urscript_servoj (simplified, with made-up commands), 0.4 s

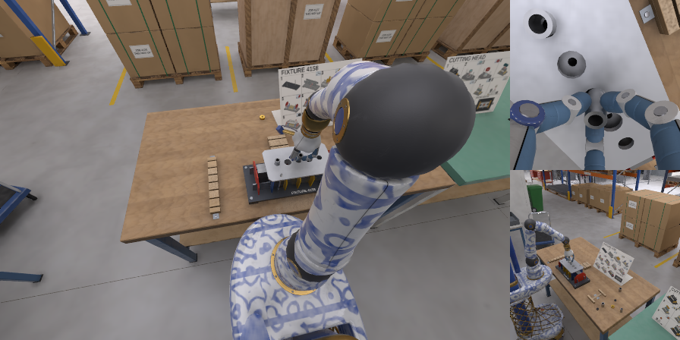R joints -24 3 -42 128 5 42 39, 397 -100 165, 13 -2 -99, 49 -87 8, 13, tips 0 -12 146, 12 7 146, -15 8 147. Torso joints 522. Base. Camera 9 138 714, 54 -10 -83, -18 -98 0
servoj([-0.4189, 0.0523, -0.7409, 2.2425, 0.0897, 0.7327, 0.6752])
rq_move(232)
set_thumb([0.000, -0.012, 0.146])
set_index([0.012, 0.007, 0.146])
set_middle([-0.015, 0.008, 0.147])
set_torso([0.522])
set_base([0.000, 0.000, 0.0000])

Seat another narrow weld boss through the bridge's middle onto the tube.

servoj([-0.4169, 0.0478, -0.7421, 2.2552, 0.0879, 0.7225, 0.6723])
rq_move(255)
set_thumb([-0.001, -0.002, 0.142])
set_index([0.001, 0.003, 0.141])
set_middle([0.003, -0.003, 0.135])
